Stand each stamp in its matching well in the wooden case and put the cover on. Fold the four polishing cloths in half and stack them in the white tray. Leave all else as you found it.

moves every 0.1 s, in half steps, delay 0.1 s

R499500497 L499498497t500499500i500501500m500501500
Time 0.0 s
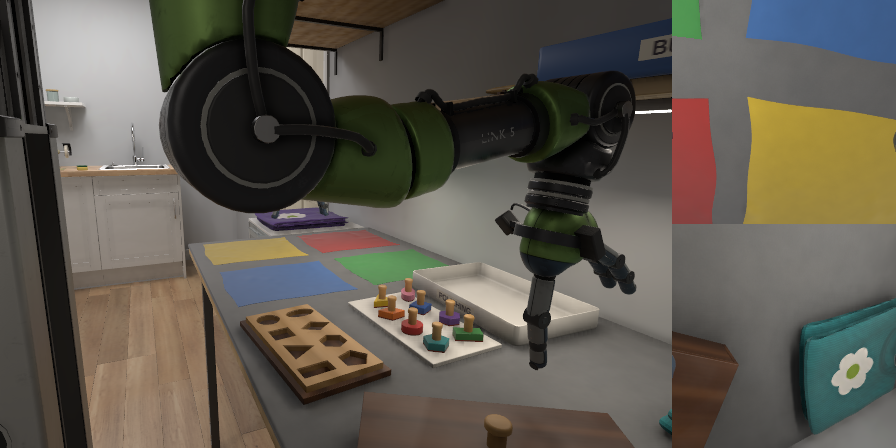C511 R570549365543588520579452537126t500425646i512574647m488574647e482498324 L475550545500600500409500458126t500575645i512426647m488426647e456478475

L503500497503498499500t500491500i500509500m500509500
L509502495505496498500t500488500i500512500m500512500
L521506492511490494500t500489500i500511500m500511500
R499498497 L533510488517484492500t500489500i500511500m500511500
L546514485523478488500t500489500i500511500m500511500
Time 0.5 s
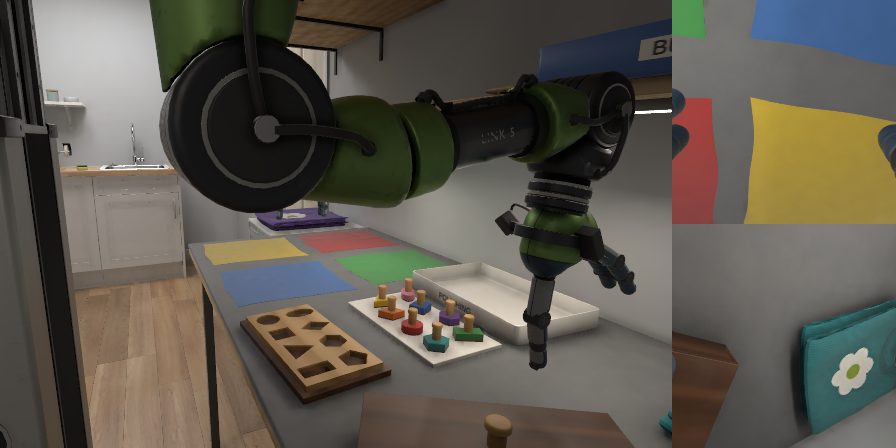C511 R570549365543588520579452537126t500425646i512574647m488574647e482498324 L477551545502600503411503455108t500563646i512438647m488438647e456480473

L552516481525476487500t500489500i500511500m500511500
L554516480526472485500t500489500i500511500m500511500
L554516475524470484500t500489500i500511500m500511500
L553514473522468483500t500489500i500511500m500511500
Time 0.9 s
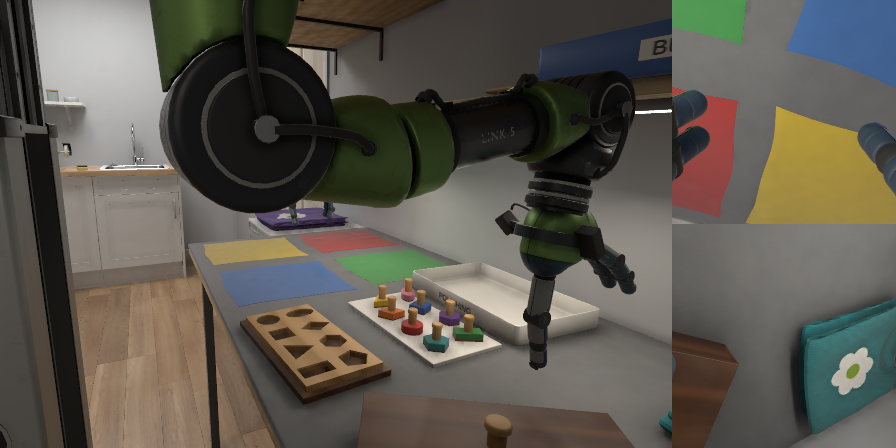C511 R570549365543588520579452537126t500425646i512574647m488574647e482498324 L485554543507598518419516444082t500550646i512451647m488451647e456484466

L550512469520468483500t500489500i500511500m500511500
L550512465519466482500t500489500i500512500m500512500
L549510462515466480500t500488500i500512500m500512500
L548510459512464481500t500497499i500503499m500503499
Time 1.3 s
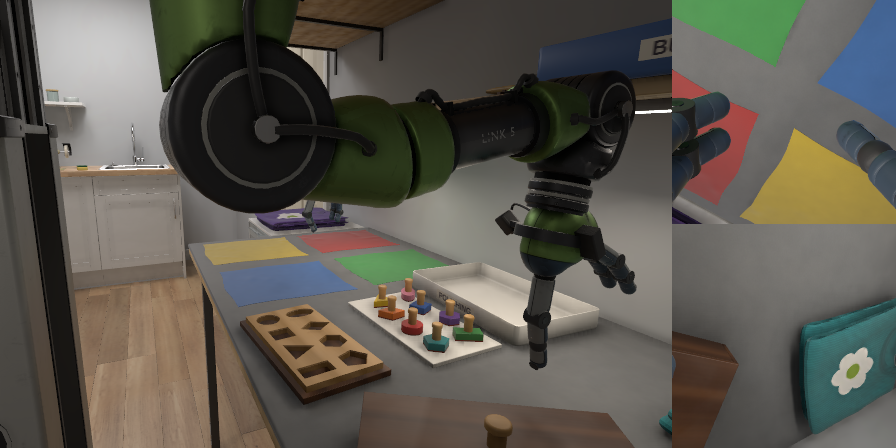C511 R570549365543588520579452537126t500425646i512574647m488574647e482498324 L494556538512594531433530433056t500537646i512464647m488464647e455488459

L544508458512464481500t500488497i500509498m500509498
L543508455510464482500t500497499i500503499m500503499
L542508453508464482500t500488498i500509499m500509499
L541506450503462482500t500501501i500501501m500501501
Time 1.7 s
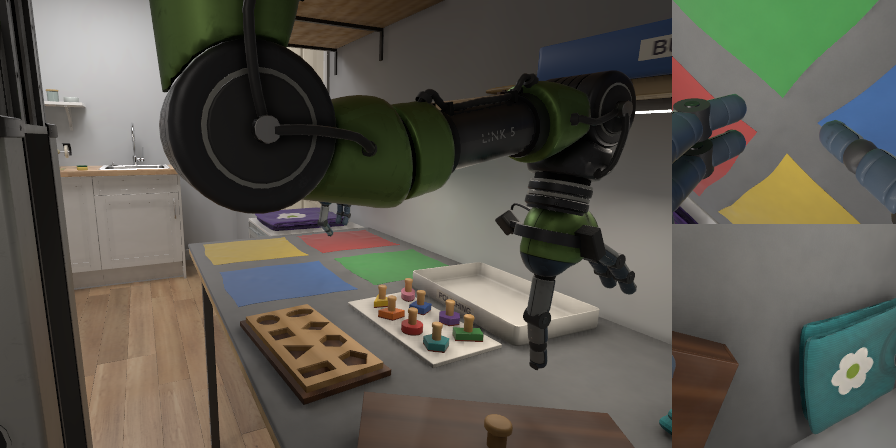C511 R570549365543588520579452537126t500425646i512574647m488574647e482498324 L502558532514591540451541423039t500528644i512472646m488472646e453491452

L542506448503462484500t500494499i500504500m500504500
L539506445501462483500t500504501i500498501m500498501
L539506443498462484500
L538506442495462485500
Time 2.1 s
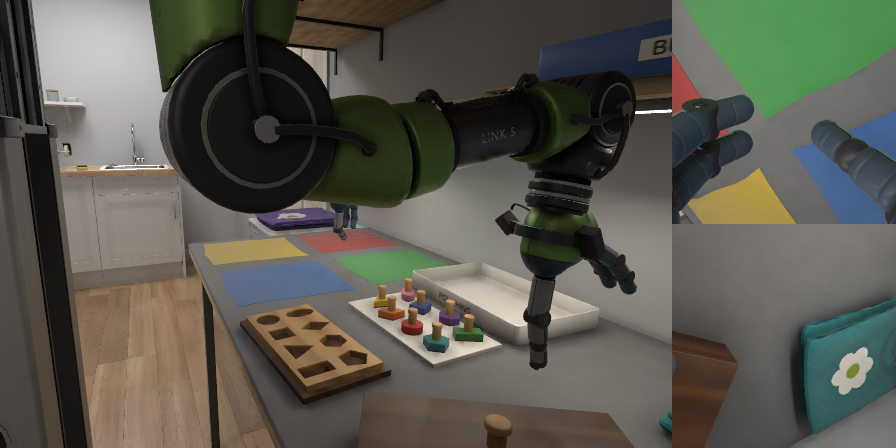C511 R570549365543588520579452537126t500425646i512574647m488574647e482498324 L509559524513589544473546415034t500525644i512474646m488474646e452493447

L540506441494462484500
L539506438491462485500i500499500m500499500
L540506437490462487500
L538506436488462488500
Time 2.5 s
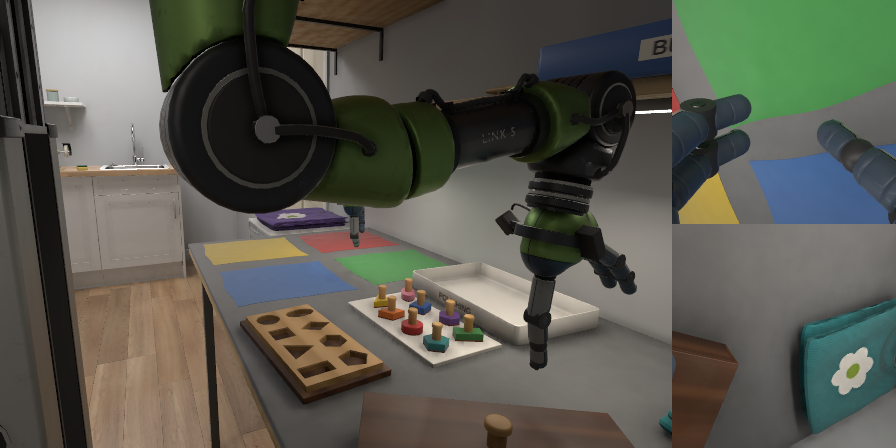C511 R570549365543588520579452537126t500425646i512574647m488574647e482498324 L515560514510590543496544410039t500528645i512473647m488473647e451494443

L539506434486462487500
L539506434485462489500
L538504431483462488500
L539504430482464490500
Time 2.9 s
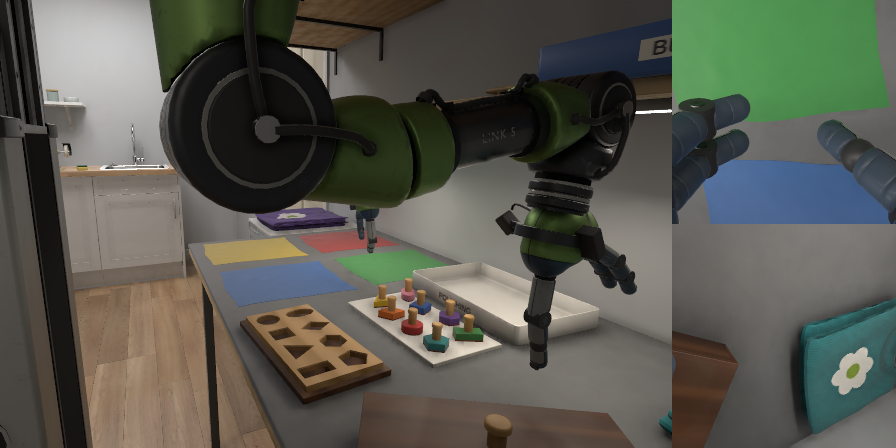C511 R570549365543588520579452537126t500425646i512574647m488574647e482498324 L522562504507592538519537409039t500528645i512472647m488472647e451494440

L537502429480464491500
L538502427479466493500
L538502427476466494500
L537500424476466494500
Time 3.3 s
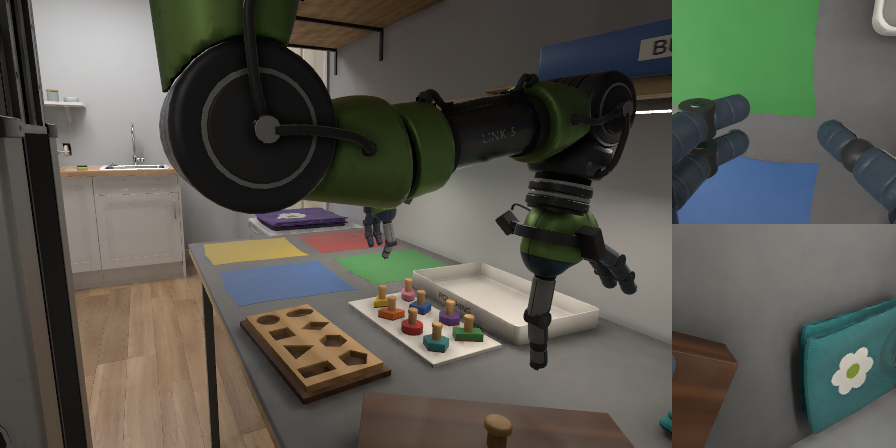C511 R570549365543588520579452537126t500425646i512574647m488574647e482498324 L528562492504596529538526411039t500528645i512472647m488472647e452494438

L537500424476466496500
L535496423473468497500
L533496423472468499500
L531494428472472499500
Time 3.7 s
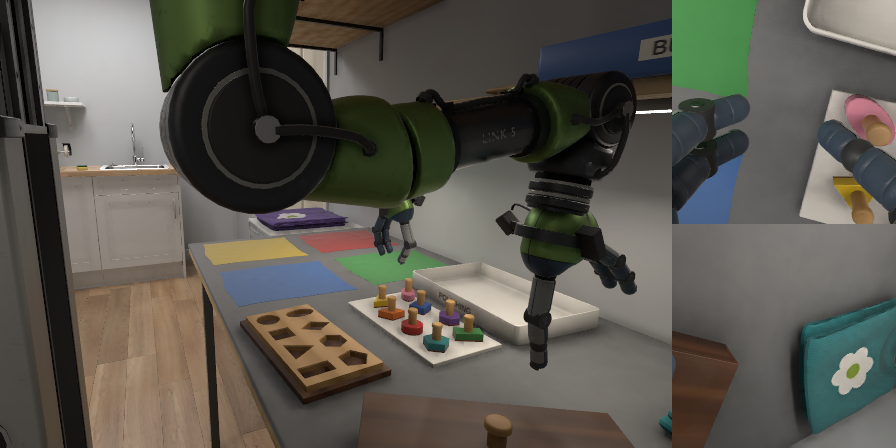C511 R570549365543588520579452537126t500425646i512574647m488574647e482498324 L534563479501599516555513418039t500528645i512472647m488472647e453494437

L527496436477474499500
L521496450481480498500
L514498462487486499500
L508498477492492499500
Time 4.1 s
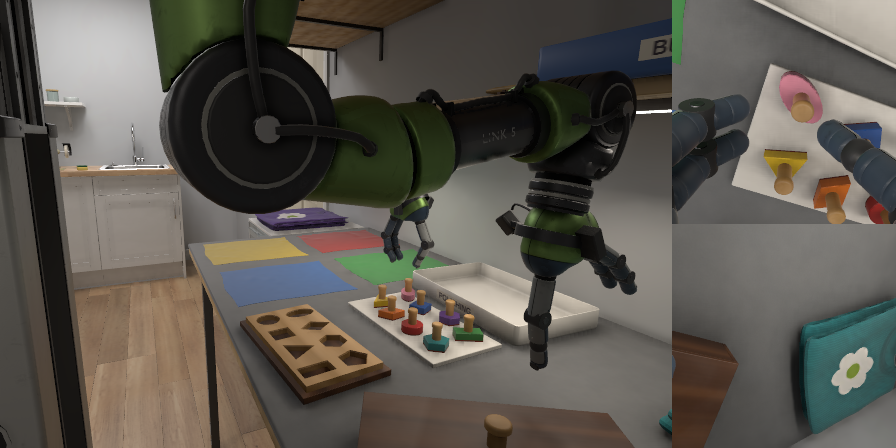C511 R570549365543588520579452537126t500425646i512574647m488574647e482498324 L538562470500600504566503425039t500528645i512472647m488472647e454494436

hold
L500498496
hold
hold
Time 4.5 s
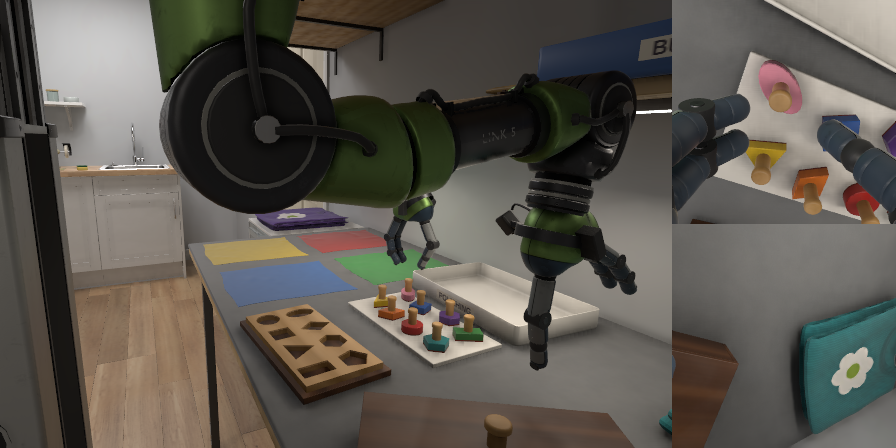C511 R570549365543588520579452537126t500425646i512574647m488574647e482498324 L540562467500600500568500427039t500528645i512472647m488472647e454494435

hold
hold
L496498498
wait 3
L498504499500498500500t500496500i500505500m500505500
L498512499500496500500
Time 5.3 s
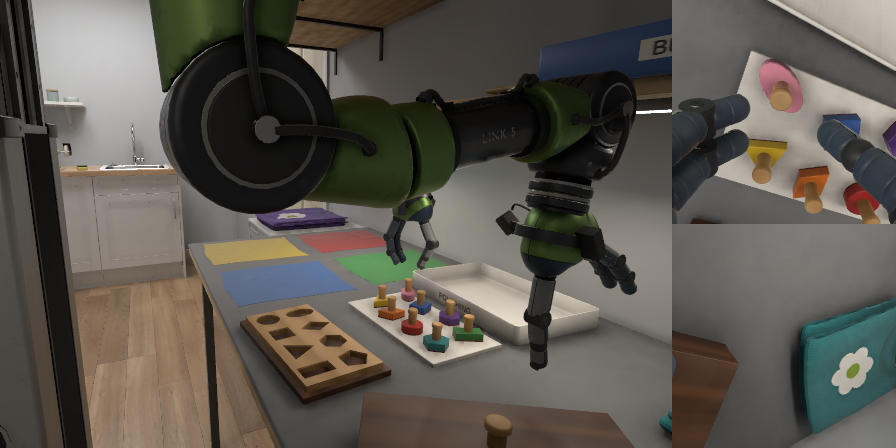C511 R570549365543588520579452537126t500425646i512574647m488574647e482498324 L539562467500600500568500427038t500528645i512473647m488473647e454495435

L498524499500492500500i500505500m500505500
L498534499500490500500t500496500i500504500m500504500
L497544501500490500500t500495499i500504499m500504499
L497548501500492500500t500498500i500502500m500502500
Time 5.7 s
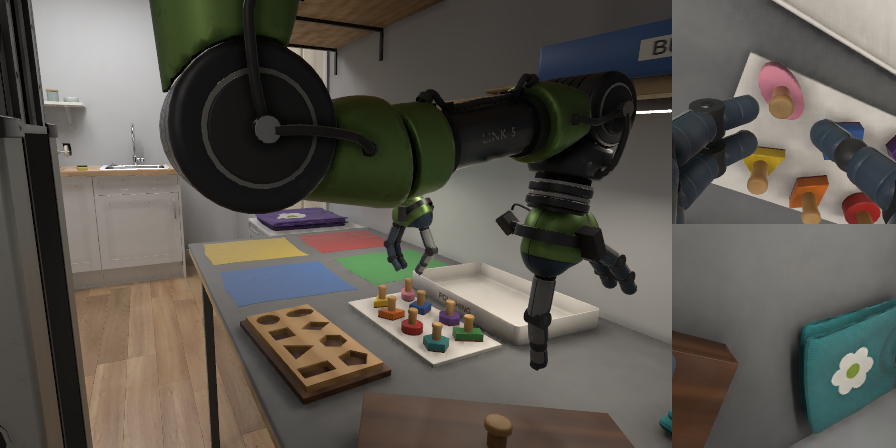C511 R570549365543588520579452537126t500425646i512574647m488574647e482498324 L539567467500600500572500430027t500523645i512478646m488478646e454494435

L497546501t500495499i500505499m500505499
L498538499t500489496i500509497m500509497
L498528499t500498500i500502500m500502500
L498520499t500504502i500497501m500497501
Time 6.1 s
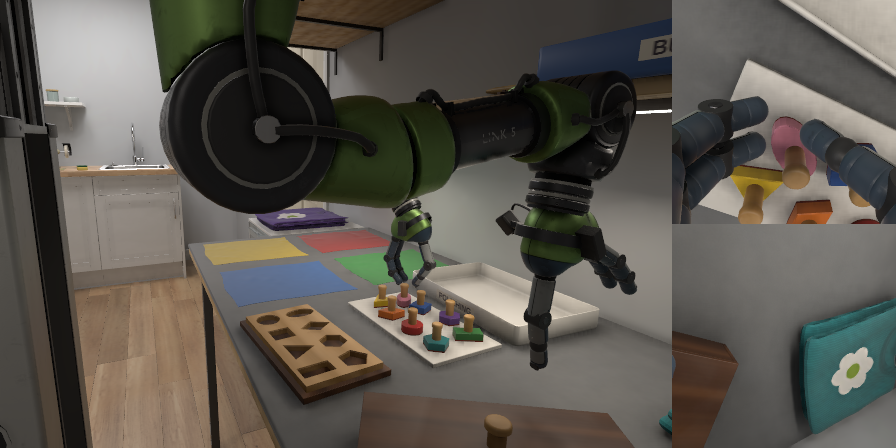C511 R570549365543588520579452537126t500425646i512574647m488574647e482498324 L539574467500600500573500432013t500515642i512485645m488485645e455494436

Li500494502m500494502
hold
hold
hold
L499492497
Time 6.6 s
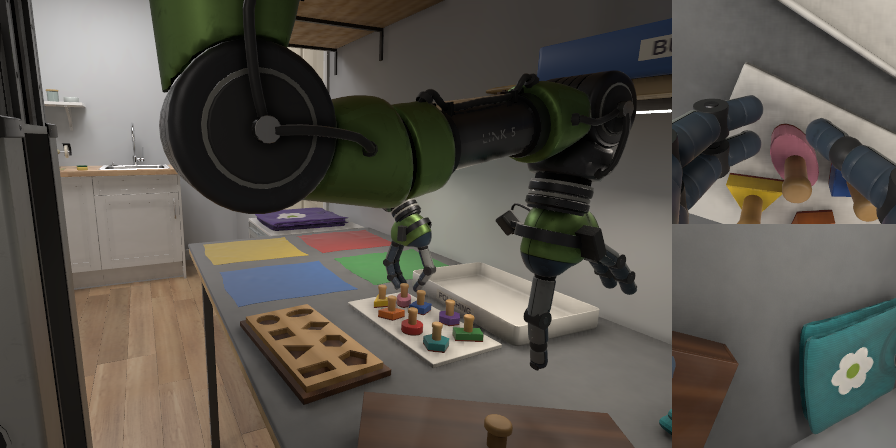C511 R570549365543588520579452537126t500425646i512574647m488574647e482498324 L539576467500600500573500432025t500522646i512479646m488479646e456494436

L499484497
L499472497
L497462497500498500500
L494460489500492500500
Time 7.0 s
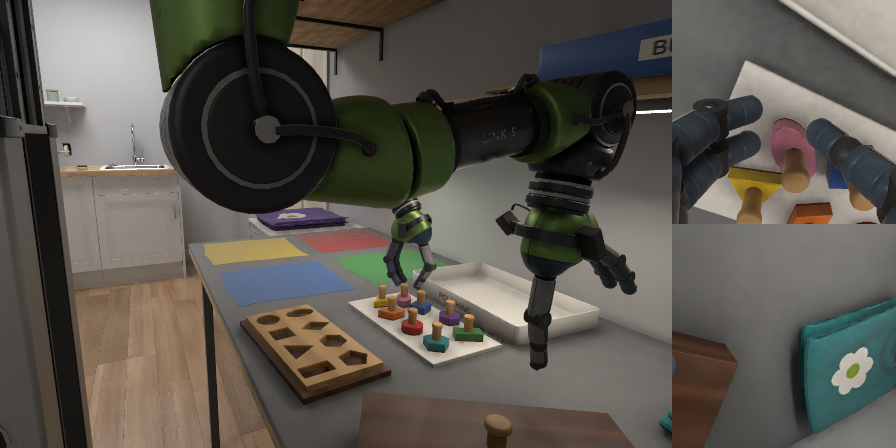C511 R570549365543588520580452537126t500425646i512574647m488574647e482498324 L539573467500600500573500432025t500522646i512479646m488479646e455494436

L489464476498486499500
L483478462498478499500
L479492456498474499500
L482512462500476500500
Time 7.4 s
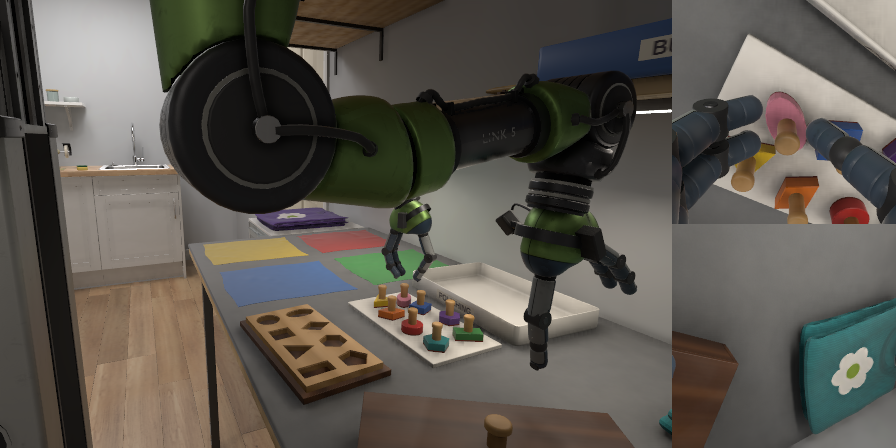C511 R570549365543588520580452537126t500425646i512574647m488574647e482498324 L537568462500600499580500440025t500522646i512479646m488479646e449496432

L488528471500484500500
L492538483
L497538492
L497530497
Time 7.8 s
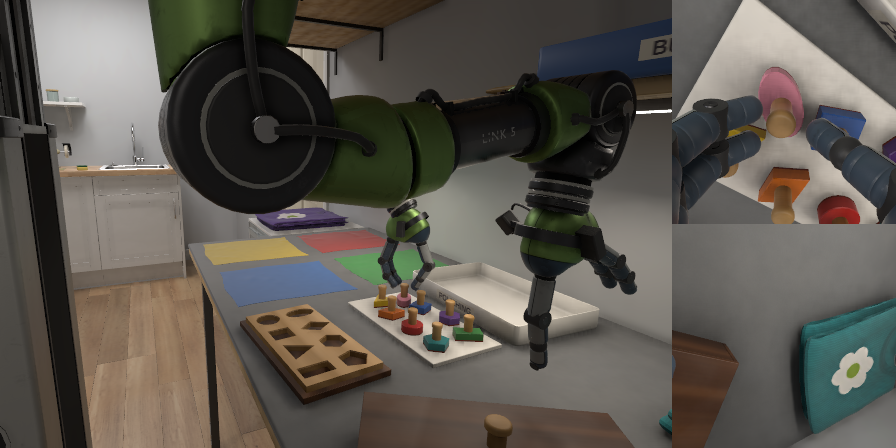C511 R570549365543588520579452537126t500425646i512574647m488574647e482498324 L536573458500600499584500446025t500522646i512479646m488479646e446497430

L498522499
hold
L498504499
hold
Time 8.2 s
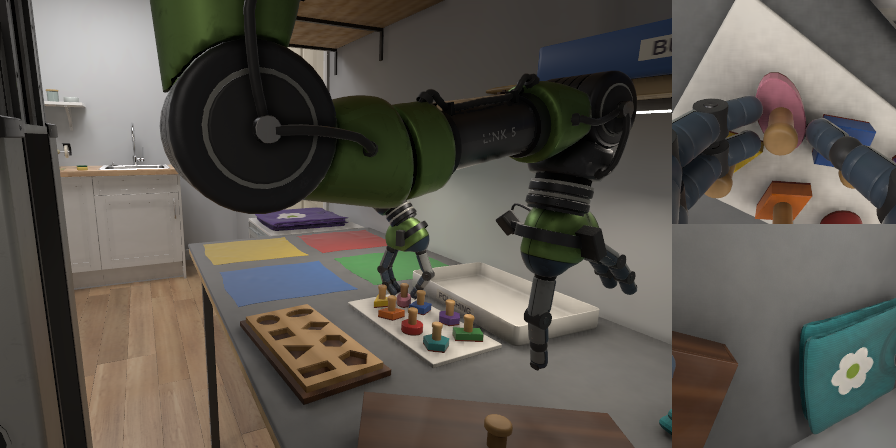C511 R570549365543588520579452537126t500425646i512574647m488574647e482498324 L536576458500600499584500446025t500522646i512479646m488479646e447496430

hold
Lt500495500i500505500m500505500
hold
Lt500495500
Lt500495500i500505500m500505500
Lt500495500i500505500m500505500
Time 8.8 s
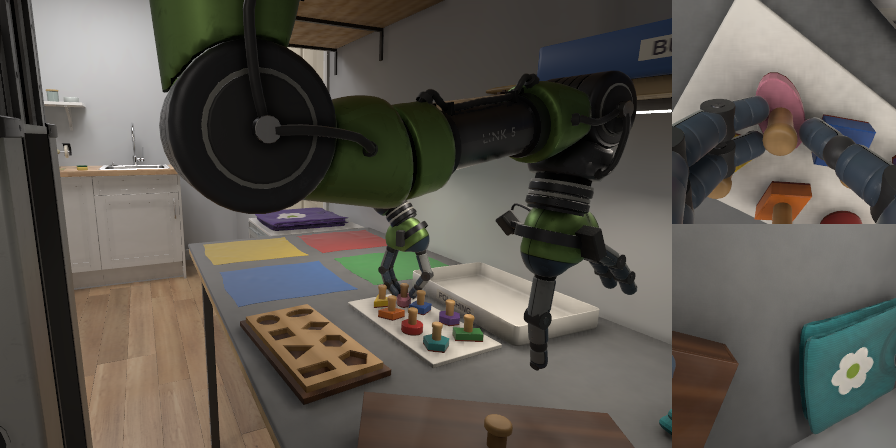C511 R570549365543588520580452537126t500425646i512574647m488574647e482498324 L536576458500600499584500446016t500517646i512484646m488484646e447496430

Lt500495500i500505500m500505500
Lt500495500i500505500m500505500
Lt500499500i500500499m500505500
Li500500499m500505500
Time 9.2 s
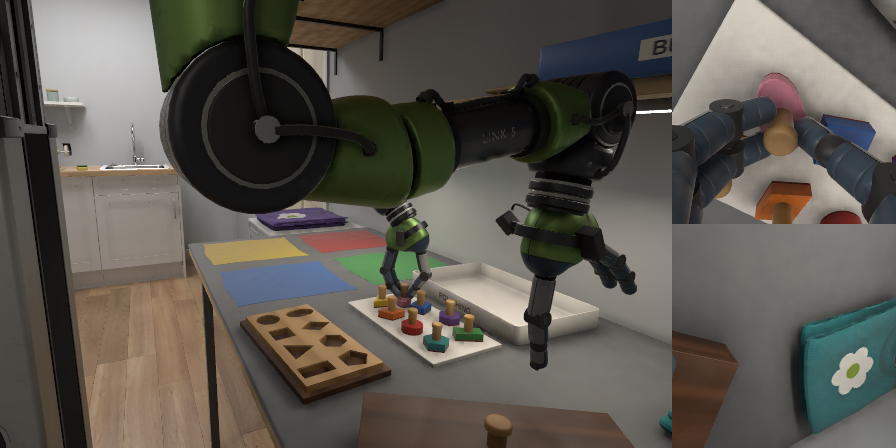C511 R570549365543588520579452537126t500425646i512574647m488574647e482498324 L536576458500600499584500446007t500513646i512487647m488489647e447496430

Lm500505500
Lt500497499i500501500m500501500
Lt500493498i500504499m500502499
Lt500489495i500507497m500504497
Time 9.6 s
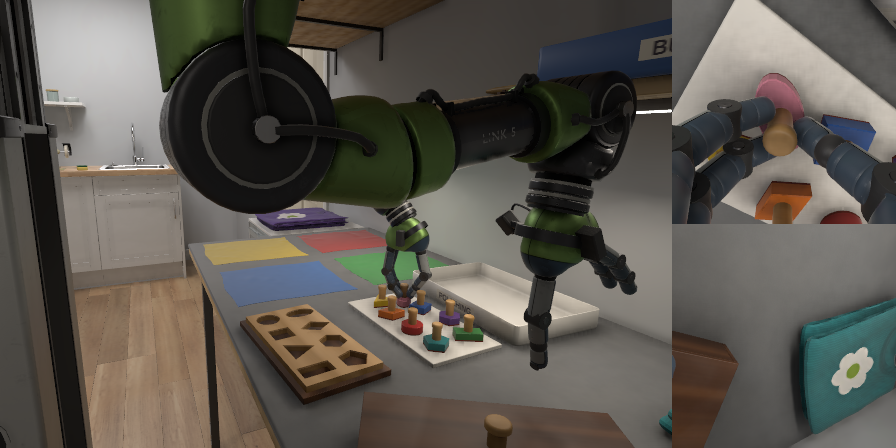C511 R570549365543588520579452537126t500425646i512574647m488574647e482498324 L536576458500600499584500446006t500513646i512486647m488493647e447496430

Lt500488495i500510497m500507497
Lt500493497i500508497m500503498
Li500509497
hold
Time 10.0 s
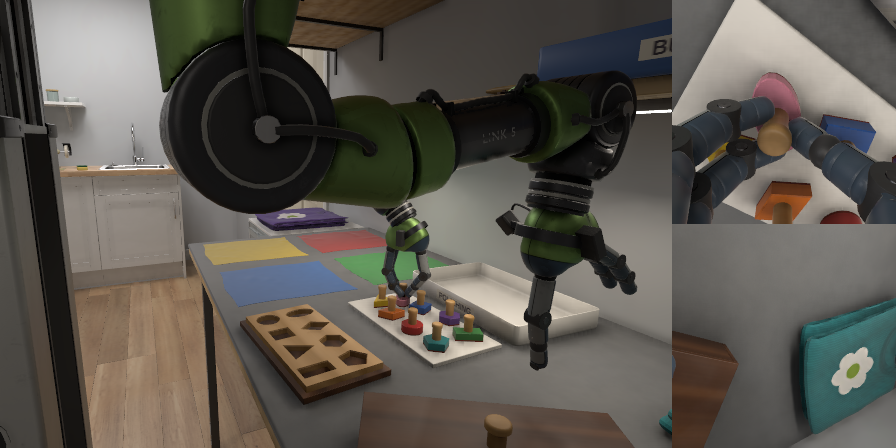C511 R570549365543588520579452537126t500425646i512574647m488574647e482498324 L536576458500600499584500446001t500509645i512486647m488496645e447496430

Li500510497
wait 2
L498488499m500500501
L498476499
L498452499
L496436498
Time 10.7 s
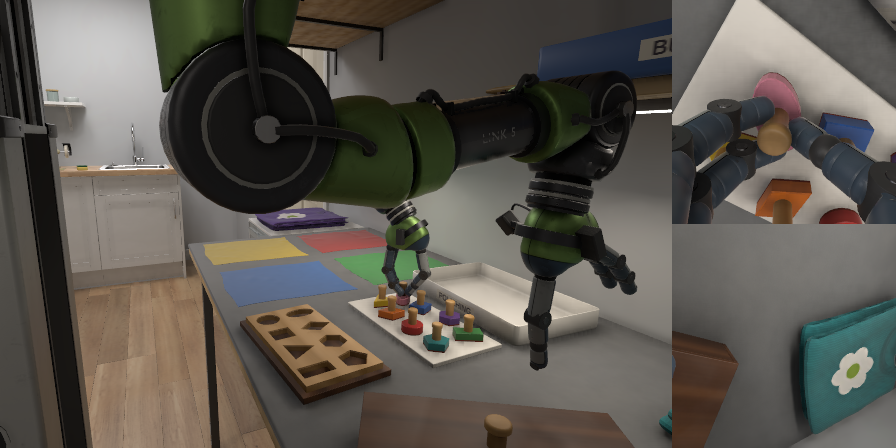C511 R570549365543588520580452537126t500425646i512574647m488574647e482498324 L536574458500600499584500446001t500509645i512486647m488495645e446497430

L489426495500504500500
L476430490500508500500
L461450484500518500500i500511496
L445472477500528500500t500493497i500512495m500501499
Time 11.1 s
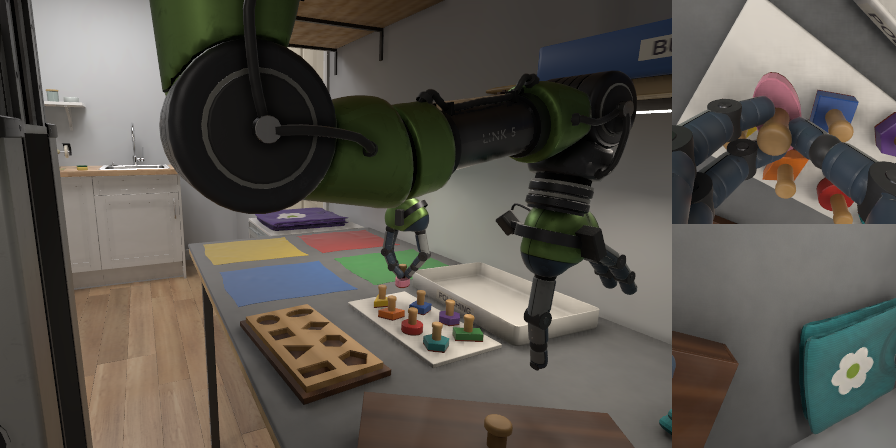C511 R570549365543588520579452537126t500425646i512574647m488574647e482498324 L534563458500600500583500444001t500509645i512486647m488496646e442497428

L434490472500536500500t500492497m500502499
L428496469500538500500t500493497m500501499
L426498469500540500500t500494498i500511496m500499500
L426498469502538501500t500495498i500510496
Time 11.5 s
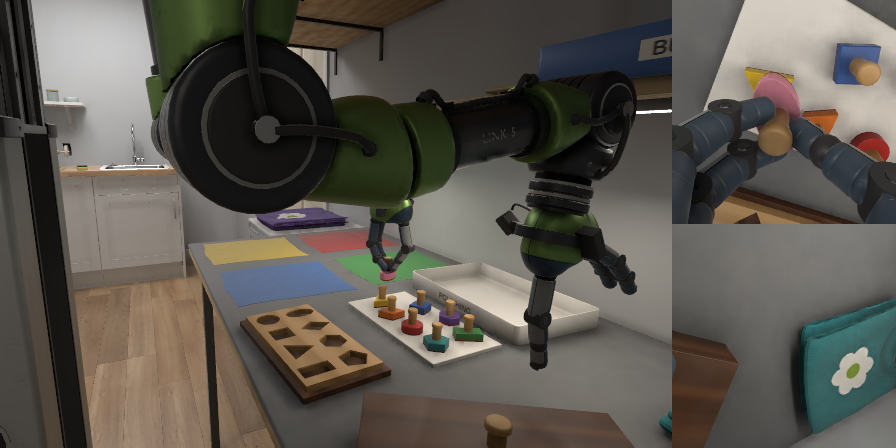C511 R570549365543588520579452537126t500425646i512574647m488574647e482498324 L524560453501600500570499429001t500509645i512486647m488496645e434498424

L432500471501536503500
L441500475499530502500
L456500481499522502500
L469500487500514500500
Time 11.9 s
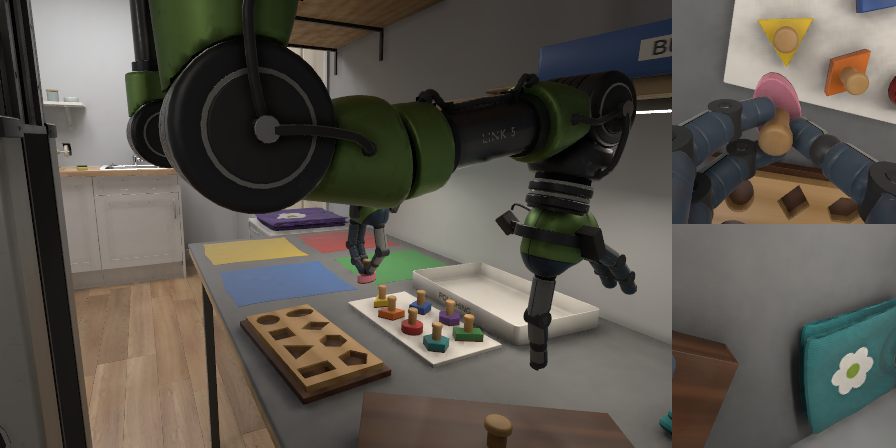C511 R570549365543588520579452537126t500425646i512574647m488574647e482498324 L513561449500600500555500416001t500510645i512486647m488496645e428498420

L482500492500508500500
hold
hold
hold
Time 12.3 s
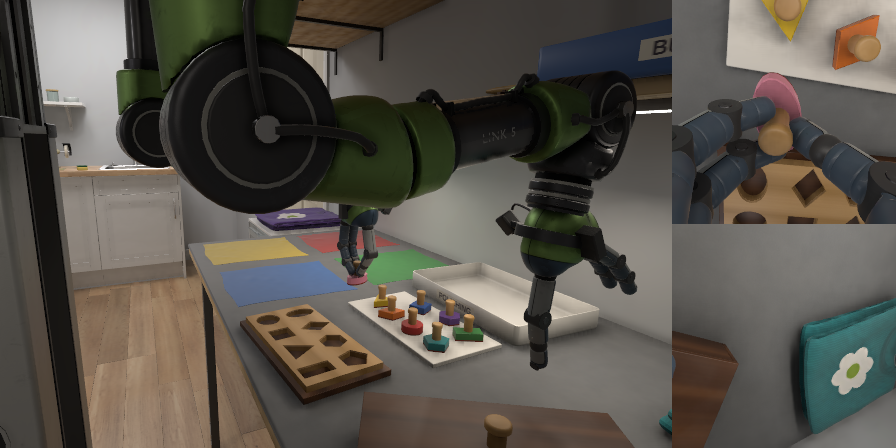C511 R570549365543588520579452537126t500425646i512574647m488574647e482498324 L510561447500600500551500414001t500510645i512486647m488496645e427498419

L491498496500504500500
L480498491500506500500i500511496m500498501
L459500485500512500500
L444500478500516500500
L428502474502522501500
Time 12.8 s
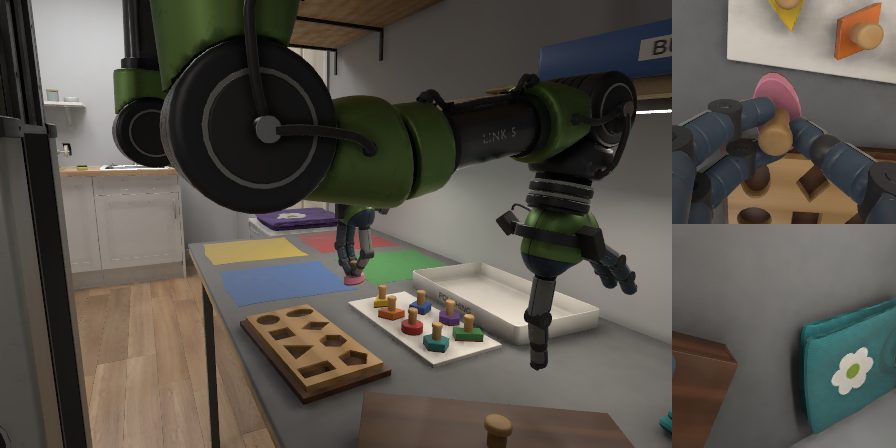C511 R570549365543588520580452537126t500425646i512574647m488574647e482498324 L506561446500600500547500412002t500510645i512486647m488495645e423497417

L421502471503524499500
L417502469503524499500
L417504469503524499500
L421508471502526501500
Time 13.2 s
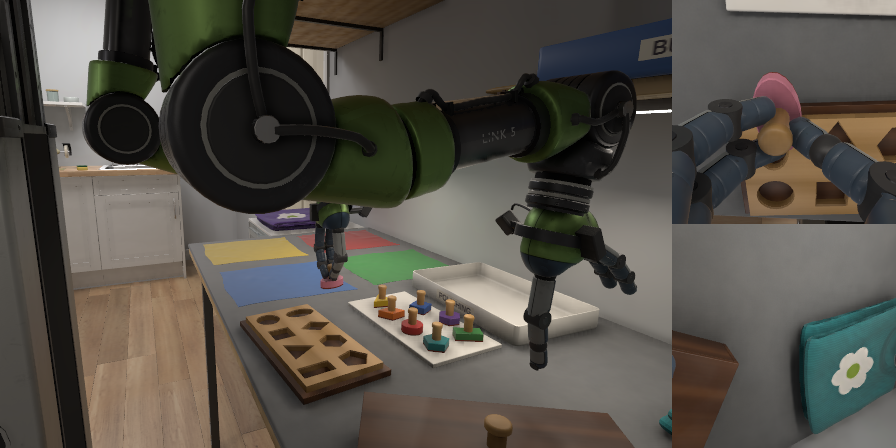C511 R570549365543588520579452537126t500425646i512574647m488574647e482498324 L494561442501600501535501406002t500510645i512486647m488495645e414495410

L429514472502524501500
L446528479500518500500
L464538487
L481538494
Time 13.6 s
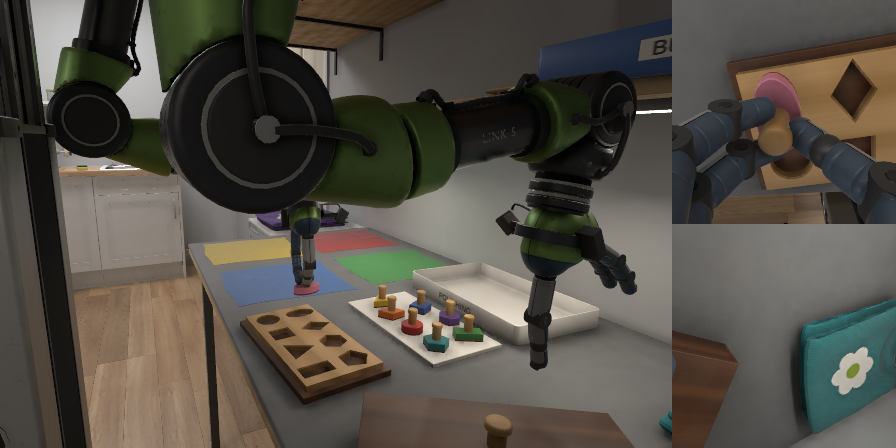C511 R570549365543588520579452537126t500425646i512574647m488574647e482498324 L483564437501600502523502403002t500510645i512486647m488495645e408493406

L493530497
hold
L500508500
hold
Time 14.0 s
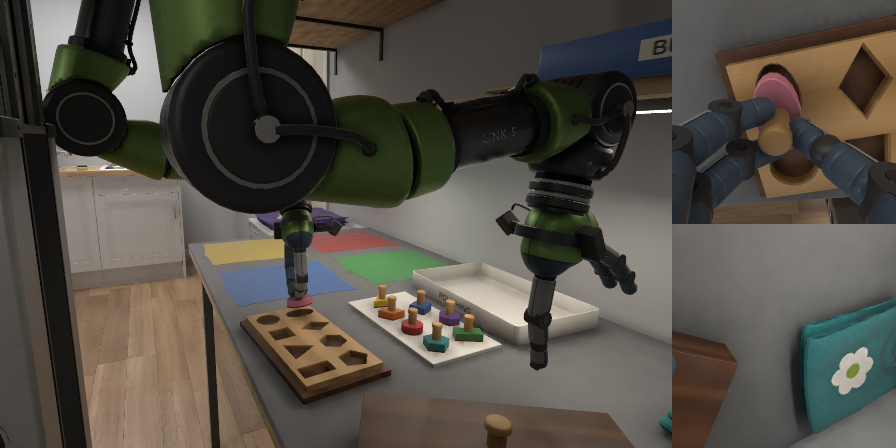C511 R570549365543588520580452537126t500425646i512574647m488574647e482498324 L482569437501600502522501403002t500510645i512486647m488495645e408493406

L498500499
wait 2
L498502499
L498506499502500501500
L500510500501498503500
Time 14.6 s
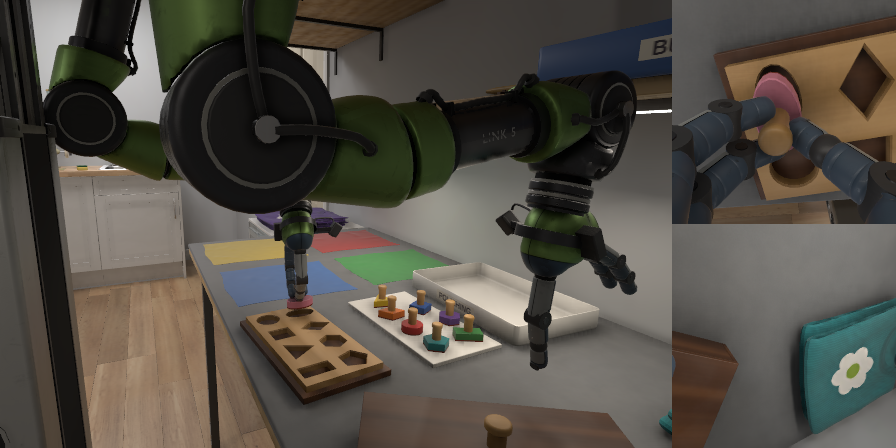C511 R570549365543588520579452537126t500425646i512574647m488574647e482498324 L482569437501600502522501403002t500510645i512486647m488495645e408493406

L500512500
L498512499
L498512499
L498510499
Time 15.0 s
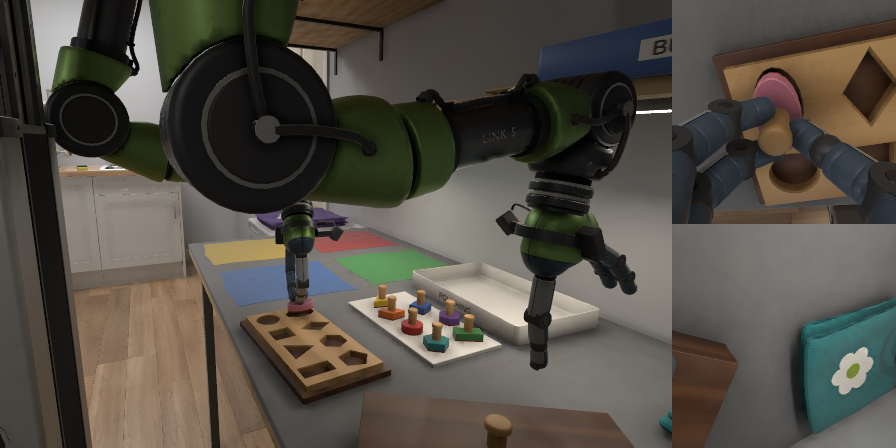C511 R570549365543588520580452537126t500425646i512574647m488574647e482498324 L482571437500600502523502403002t500510645i512486647m488495645e408494406

L498508499
L498506499
L498506499
L498506499
